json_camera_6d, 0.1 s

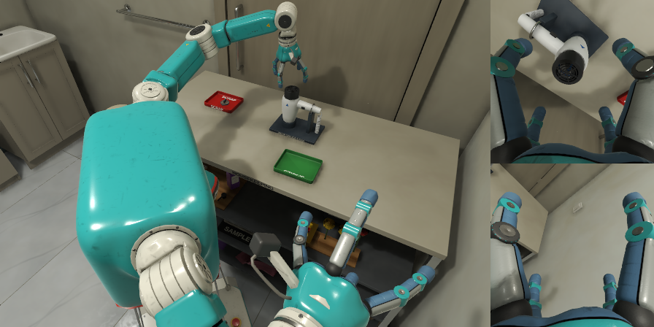R 137 97 372, 62 -49 61, 78 32 -54, 126, tips 0 -73 123, 72 0 123, 0 72 123, -72 0 123. L 163 -320 1127, 17 66 73, -60 65 -46, 109, tips 0 61 123, 61 0 123, 0 -61 123, -62 0 123. Base. Camera 796, -1 -73 -69
{"right": {"position": [0.137, 0.097, 0.372], "rotation": [-0.071, -0.814, -0.577, 0.779, 0.317, -0.542], "gripper": 0.126, "thumb": [0.000, -0.073, 0.123], "index": [0.072, 0.000, 0.123], "middle": [0.000, 0.072, 0.123], "ring": [-0.072, 0.000, 0.123]}, "left": {"position": [0.163, -0.320, 1.127], "rotation": [0.780, 0.366, -0.507, -0.603, 0.654, -0.456], "gripper": 0.109, "thumb": [0.000, 0.061, 0.123], "index": [0.061, 0.000, 0.123], "middle": [0.000, -0.061, 0.123], "ring": [-0.062, 0.000, 0.123]}, "base": [0.000, 0.000, 0.000]}

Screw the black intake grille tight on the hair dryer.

{"right": {"position": [0.138, 0.097, 0.372], "rotation": [-0.071, -0.814, -0.577, 0.778, 0.317, -0.542], "gripper": 0.126, "thumb": [0.000, -0.073, 0.123], "index": [0.072, 0.000, 0.123], "middle": [0.000, 0.072, 0.123], "ring": [-0.072, 0.000, 0.123]}, "left": {"position": [0.149, -0.307, 1.105], "rotation": [0.876, 0.155, -0.457, -0.391, 0.783, -0.484], "gripper": 0.110, "thumb": [0.000, 0.061, 0.123], "index": [0.062, 0.000, 0.123], "middle": [0.000, -0.061, 0.123], "ring": [-0.062, 0.000, 0.123]}, "base": [0.000, 0.000, 0.000]}
